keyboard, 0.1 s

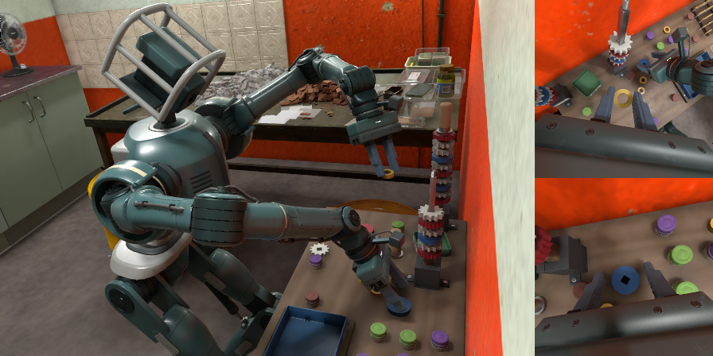R 206 696 744, 55 82 -16, -29 0 -96, 64. L 216 486 921, 21 87 -45, -91 0 -42, 29. Base. Camera 741, -5 46 89, 99 12 0

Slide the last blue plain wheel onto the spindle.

L> d13 r15 s14 q2 x6
